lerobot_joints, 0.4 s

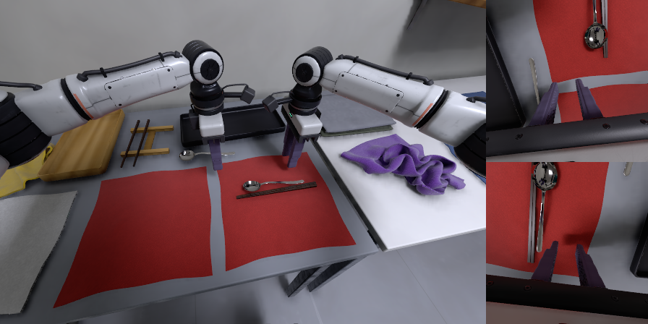R joints 83 25 -82 75 83 -93 -51, 546 -136 43, 0 0 -100, 98 18 0, 36. L joints 86 18 -84 78 85 -93 -20, 522 72 61, 0 0 -100, -98 -18 0, 36. Torso joints 279. Base. Head 0 48. Camera 149 0 466, 67 0 -74, 0 -100 0
{"right_j1.pos": 82.6, "right_j2.pos": 24.6, "right_j3.pos": -82.1, "right_j4.pos": 75.1, "right_j5.pos": 82.5, "right_j6.pos": -93.0, "right_j7.pos": -50.6, "right_grip.pos": 28, "left_j1.pos": 85.9, "left_j2.pos": 18.2, "left_j3.pos": -84.4, "left_j4.pos": 77.6, "left_j5.pos": 85.2, "left_j6.pos": -93.2, "left_j7.pos": -20.3, "left_grip.pos": 28, "t1.pos": 278.9, "forward.pos": 0.0, "left.pos": 0.0, "turn_left.pos": 0.0, "pan.pos": -0.1, "tilt.pos": 48.0}

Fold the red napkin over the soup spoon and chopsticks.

{"right_j1.pos": 82.6, "right_j2.pos": 23.5, "right_j3.pos": -81.9, "right_j4.pos": 67.1, "right_j5.pos": 81.6, "right_j6.pos": -92.0, "right_j7.pos": -57.5, "right_grip.pos": 28, "left_j1.pos": 84.6, "left_j2.pos": 10.3, "left_j3.pos": -85.0, "left_j4.pos": 68.1, "left_j5.pos": 83.5, "left_j6.pos": -91.6, "left_j7.pos": -21.9, "left_grip.pos": 28, "t1.pos": 278.9, "forward.pos": 0.0, "left.pos": 0.1, "turn_left.pos": 0.0, "pan.pos": -0.1, "tilt.pos": 48.0}
